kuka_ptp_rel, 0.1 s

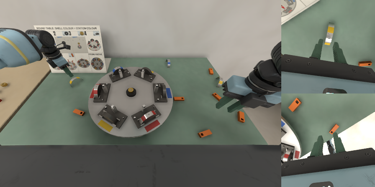R joints 117 75 -77 136 -80 99 -94, 344 -312 1005, 0 0 -100, -40 -92 0, 29. L joints 118 43 -103 51 98 -82 149, 632 450 908, 1 0 -100, -62 -78 -1, 29. Torso joints 416. Base. Head 0 54. Camera 182 0 1313, 59 0 -81, 0 -100 0

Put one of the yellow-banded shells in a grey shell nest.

L: PTP_REL {A1 -0.31, A2 -0.14, A3 0.06, A4 -0.25, A5 -0.04, A6 0.22, A7 -0.09}
